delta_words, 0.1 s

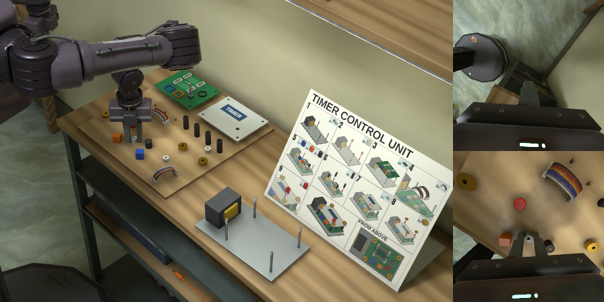R -256 1283 1501, -1 100 0, 100 1 1, 20. L -528 1170 1770, 0 100 -1, 35 0 94, 0. Base. Camera 1307, 0 66 75, 100 0 0

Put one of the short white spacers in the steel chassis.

R right 0 close 20 L tipaway 0 open 1 B500500500
